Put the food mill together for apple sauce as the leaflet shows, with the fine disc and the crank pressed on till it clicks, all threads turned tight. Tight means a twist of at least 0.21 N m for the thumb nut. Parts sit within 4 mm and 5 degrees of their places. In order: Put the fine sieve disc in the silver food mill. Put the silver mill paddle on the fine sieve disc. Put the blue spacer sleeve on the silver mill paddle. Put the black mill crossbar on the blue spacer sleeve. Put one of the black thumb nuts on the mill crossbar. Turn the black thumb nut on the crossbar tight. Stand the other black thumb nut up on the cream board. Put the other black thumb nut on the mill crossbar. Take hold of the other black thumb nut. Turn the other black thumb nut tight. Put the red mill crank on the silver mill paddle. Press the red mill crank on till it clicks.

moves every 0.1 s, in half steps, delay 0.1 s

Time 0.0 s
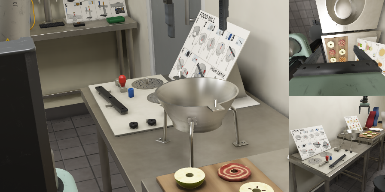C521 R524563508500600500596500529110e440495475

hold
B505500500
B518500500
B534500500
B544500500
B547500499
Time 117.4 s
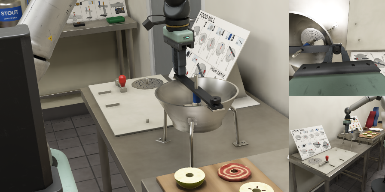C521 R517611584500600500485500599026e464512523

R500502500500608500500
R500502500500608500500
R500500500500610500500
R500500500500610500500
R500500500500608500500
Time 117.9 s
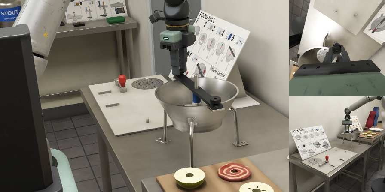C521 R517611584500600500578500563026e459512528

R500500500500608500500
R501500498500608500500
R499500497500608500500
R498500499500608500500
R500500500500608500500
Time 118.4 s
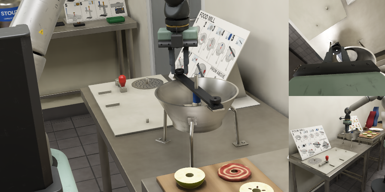C521 R517611584500600500593500464025e454512533

R500500500500608500504
R500500500500608500500
R500500500500608500500
R500500500500608500500
R500500500500608500500
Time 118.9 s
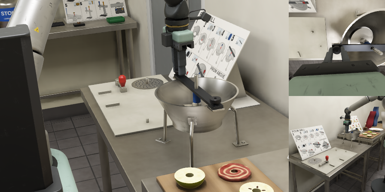C521 R517611584500600500516500401025e449514539

R500500500500606500500
R500500500500608500500
R501500498500608500500
R501500498500608500500
R501500498501608498500
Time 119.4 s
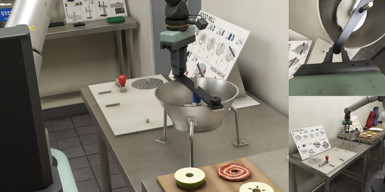C521 R517611584500600500423500436025e443517546

R501500498501608498500
R499500497500606500500
R499500497500606500500
R499500497498608499500
R499500497498600499510
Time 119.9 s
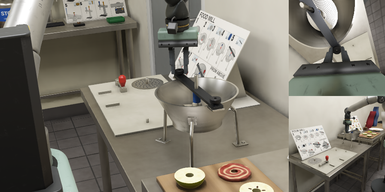C521 R518611584500600500406500534025e438523553

R499500497500562500508
R498500499500512500500
R500502500498454499500
R500502500498412499500
R500500500500396500500
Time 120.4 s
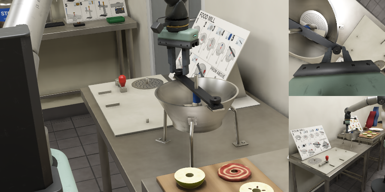C521 R517611584500600500411500546033e438522553

R502500501500392500500e518484475
R500500500500392500500
R500500500500392500500
R501498498500394500500
R500500500500394500500
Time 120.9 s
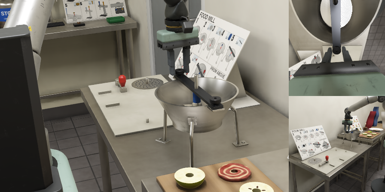C521 R517611584500600500415500447033e443517545

R500500500500392500500
R500500500500392500500
R500500500498394499500
R500500500498394499500
R500498500499392502500
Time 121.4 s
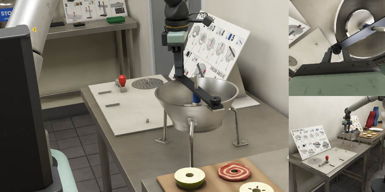C521 R517611584501600500502500400033e449514539

R500500500499392502500
R500500500500392500500
R500500500500392500500
R500500500500394500500
R499500502500394500500
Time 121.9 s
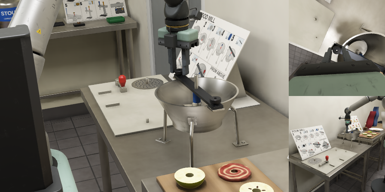C521 R517611584500600500588500452033e454513533

R500500500500392500500
R501500498500392500500
R500500500500394500500
R500500500500394500500
R500500500500392500500
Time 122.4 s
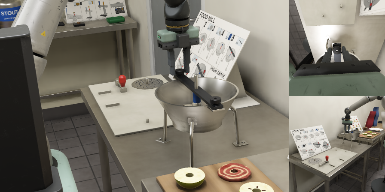C521 R517611584500600500586500551033e460512527

R500500500500394500500
R500500500500394500500
R500500500500400500486
R500500500500440500500
hold
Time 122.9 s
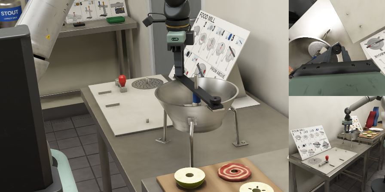C521 R517611584500600500507500600027e464512523

R500500500500498500500
hold
R500500500500500500490
hold
R498500499500508500500
R498500499500546500500
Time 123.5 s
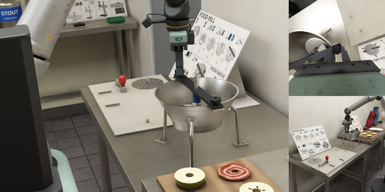C521 R517611584500600500507500600027e464512523

R498500499500586500500
R498500499500602500500
R500500500500604500500
R500500500500604500500
R500500500500606500500
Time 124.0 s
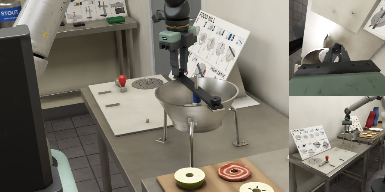C521 R517611584500600500584500555027e459512528

R500500500500606500500
R500500500500604500500
R500500500500604500500
R500500500500604500500
R500500500500604500500
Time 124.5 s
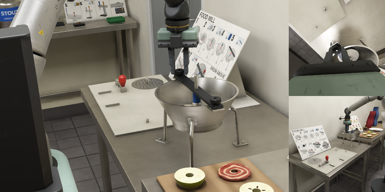C521 R517611584500600500591500458027e454513533

R500500500500604500500
R500500500500604500500
R500500500500606500500
R500500500500606500500
R500500500500604500500
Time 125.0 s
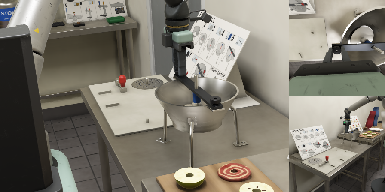C521 R517611584500600500512500401027e449514539

R500500500500604500500
R500500500500604500500
R500500500500604500500
R500500500500598500500
R500498500500560500500
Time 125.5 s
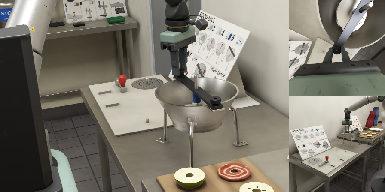C521 R517611584500600500424500434027e444517545

R501500498500520500500
R501500498501504498500
hold
hold
R500500500500544500500
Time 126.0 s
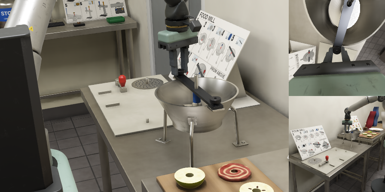C521 R517611584500600500419500442026e444517545

R500500500500582500500
R497500501500558500500
R499500502500520500504
hold
hold
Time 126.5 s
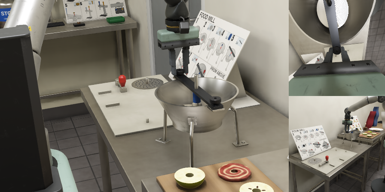C521 R518611584500600500403500477025e442519548

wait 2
R499500502500526500500
R499500502500548500500
R500500500500556500500
R501500498500556500490
R498500499500544500500
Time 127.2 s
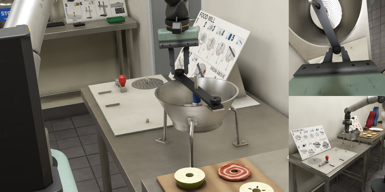C521 R517611584500600500401500510027e440521551

R500500500500532500514
R498500499500518500500
hold
R500500500
R502500501500492500500
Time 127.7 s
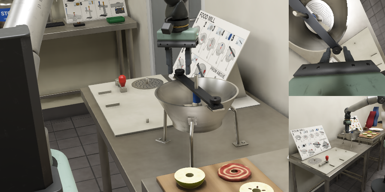C521 R517611584500600500405500530041e439522552

R500500500500454500500
R500494500500420500500
R499472502498434499500
R498452506494462500500
R495458509492470499500
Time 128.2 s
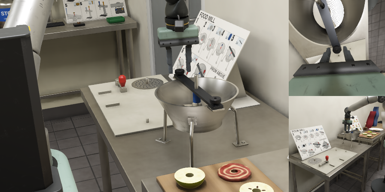C521 R517607585500600499401500484041e440518548

R496476511490468498500
R495486513491466496500
R492490514491464496500
R492492514491464496500
R493494519491466495500
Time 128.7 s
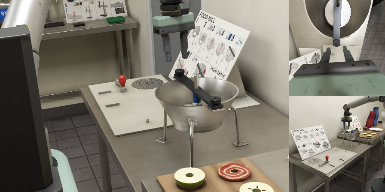C521 R515601588505599491412500453041e438518548

R488496532492466493500
R478500547491464495500
R465508568491464495500
R457512584492466493500
R453514594495464492500
